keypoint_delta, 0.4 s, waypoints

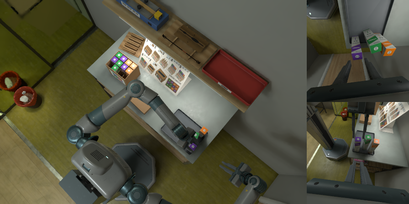R 351 1460 17, -44 82 37, 65 0 76, 16. L 188 1522 135, 42 86 -29, 57 -1 82, 53. Base. Camera 1723, -5 96 28, 100 5 0

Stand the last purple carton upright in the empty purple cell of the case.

R500500500 L500525502499500498498500499 B500500500
